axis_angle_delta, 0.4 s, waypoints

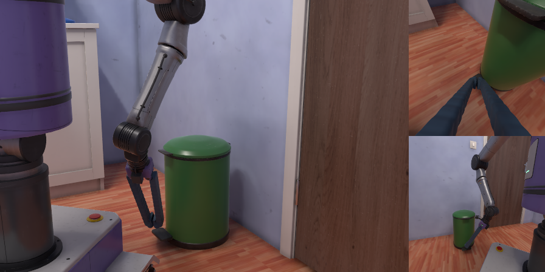R 519 -148 108, 50 5 -87, 9 -100 0, 0. Camera -805 -672 777, 94 24 -24, 25 -97 0

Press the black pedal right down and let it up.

position: 1.3 -0.8 -2.9; rotation: -0.72 0.65 0.26 0.1
